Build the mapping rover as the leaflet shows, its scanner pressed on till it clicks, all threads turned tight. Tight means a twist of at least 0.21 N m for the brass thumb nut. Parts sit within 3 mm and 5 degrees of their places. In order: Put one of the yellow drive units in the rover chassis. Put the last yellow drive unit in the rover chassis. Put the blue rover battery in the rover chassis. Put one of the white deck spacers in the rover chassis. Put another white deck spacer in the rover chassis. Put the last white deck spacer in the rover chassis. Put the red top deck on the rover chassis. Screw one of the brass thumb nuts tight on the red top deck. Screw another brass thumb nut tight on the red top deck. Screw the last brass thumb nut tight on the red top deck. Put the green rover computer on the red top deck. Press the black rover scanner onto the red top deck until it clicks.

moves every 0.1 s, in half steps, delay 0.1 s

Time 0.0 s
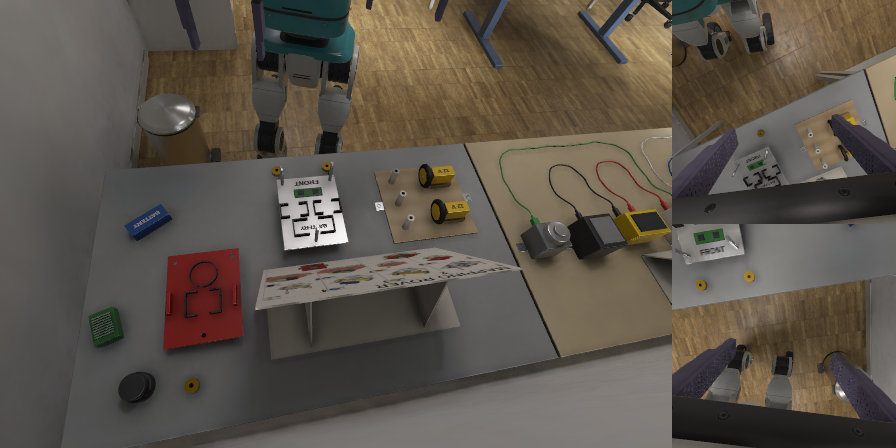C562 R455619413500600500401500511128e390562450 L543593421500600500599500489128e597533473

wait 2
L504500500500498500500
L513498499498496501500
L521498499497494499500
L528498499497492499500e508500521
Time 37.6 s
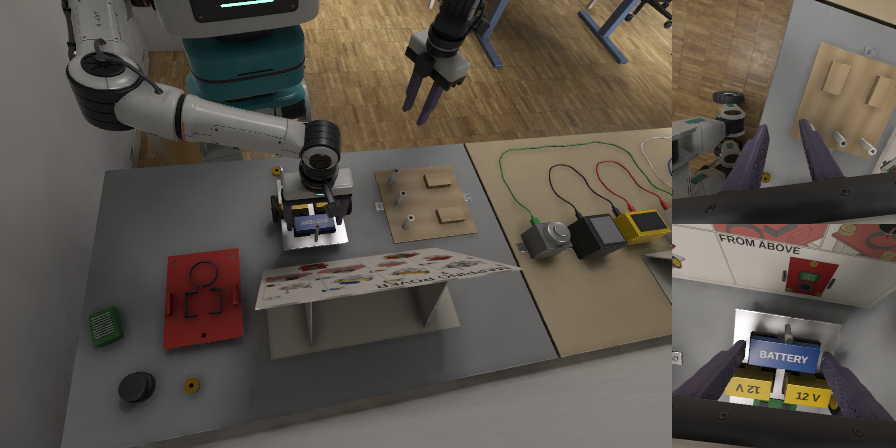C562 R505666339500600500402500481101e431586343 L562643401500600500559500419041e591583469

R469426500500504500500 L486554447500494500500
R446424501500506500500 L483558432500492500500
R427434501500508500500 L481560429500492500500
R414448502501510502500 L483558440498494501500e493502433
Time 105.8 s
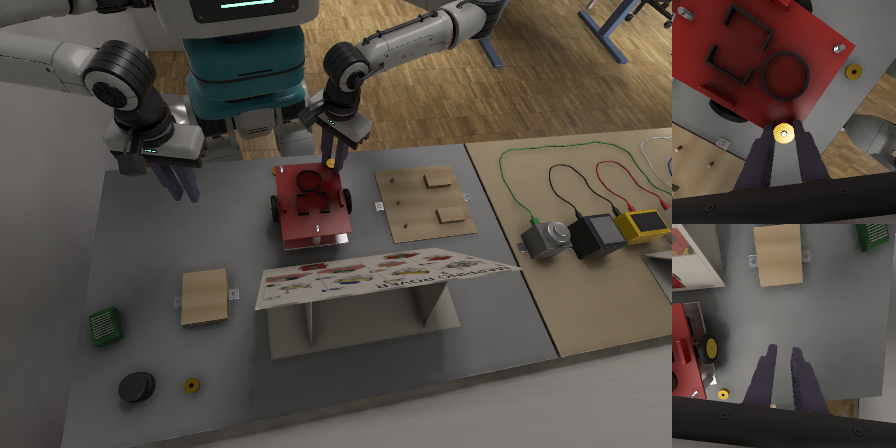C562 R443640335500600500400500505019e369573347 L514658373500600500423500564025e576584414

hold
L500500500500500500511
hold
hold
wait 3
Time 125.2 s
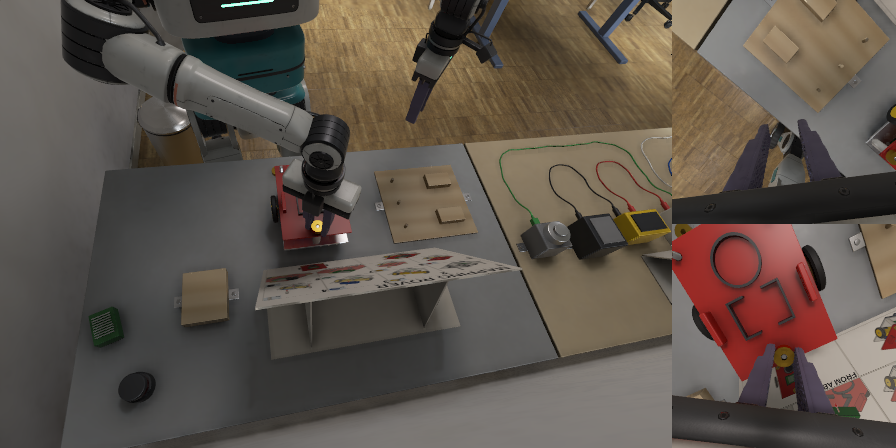C562 R507658330500600500587500450025e436571348 L562640402500600500451500413038e591583470

R498502501500612500500
R498502501500586500500
R500502500501542502500
hold
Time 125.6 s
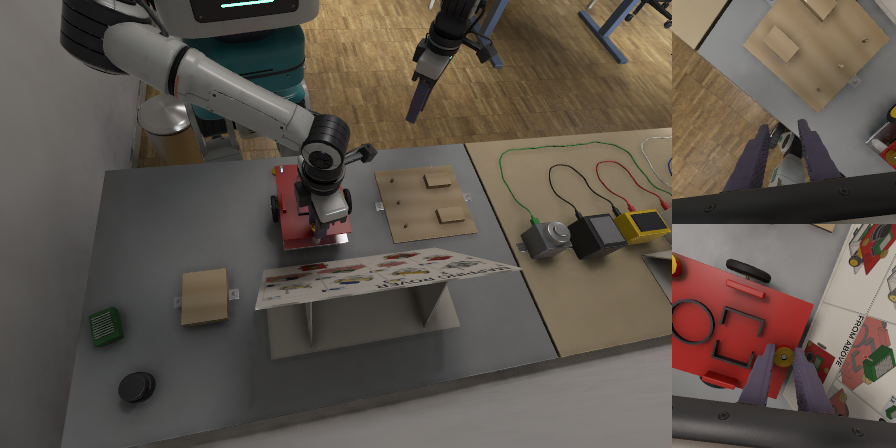C562 R506658330500600500533500406025e437568349 L562640402500600500451500413038e591583470

hold
R498502501500500500511
hold
hold
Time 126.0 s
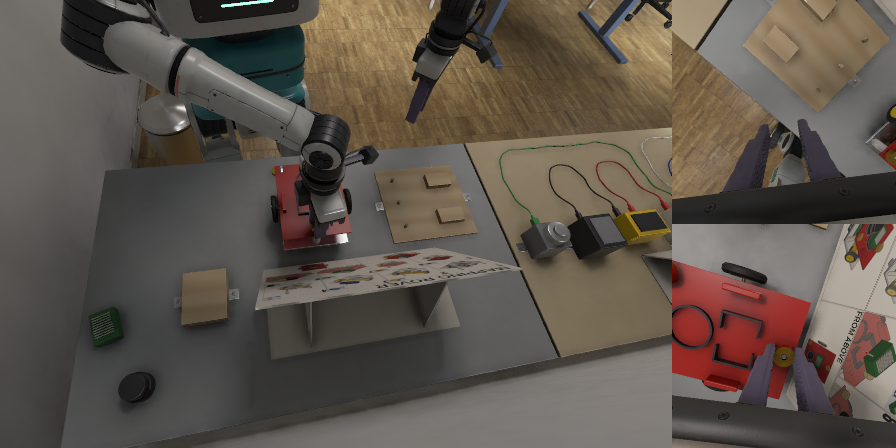C562 R506658330500600500532500405025e437568349 L562640402500600500451500413038e591583470

hold
R502500499
hold
R502498499500492500500
R500498500500452500500
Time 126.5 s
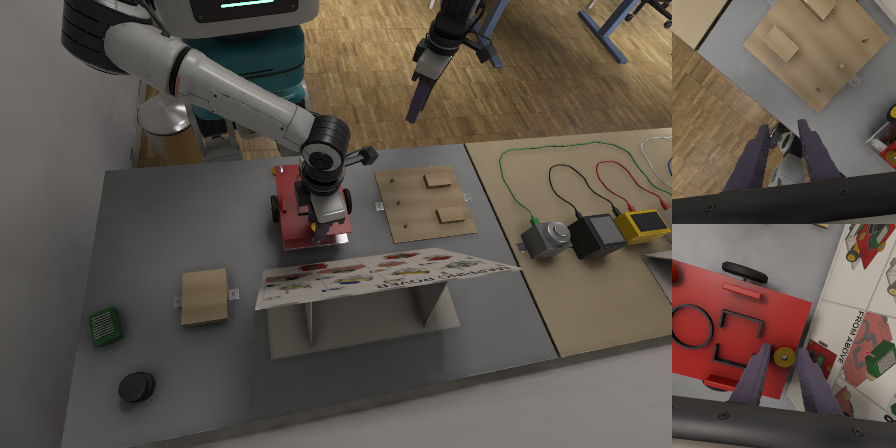C562 R506658330500600500532500405036e437568349 L562640402500600500451500413038e591583470

R500500500500410500500
R500500500500392500500
R500500500500390500500
R500500500500390500500
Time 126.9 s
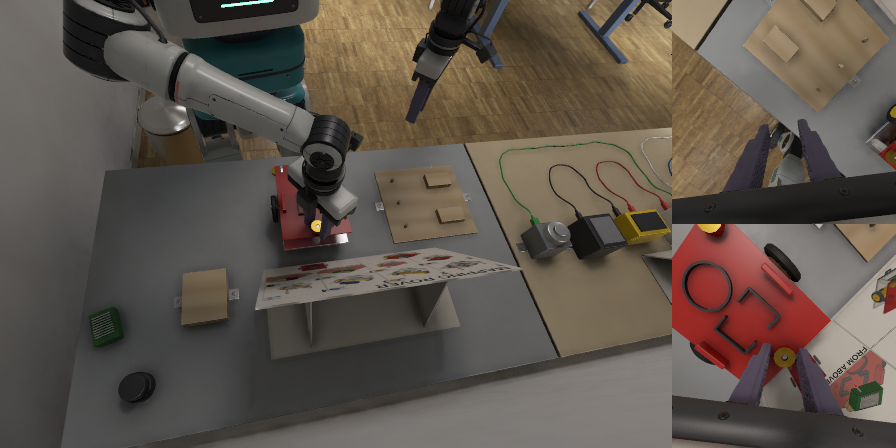C562 R506658330500600500584500445036e436571348 L562640402500600500451500413038e591583470

R500500500500388500500
R499500498500388500500
R500500500500388500500
R500502500501388497500
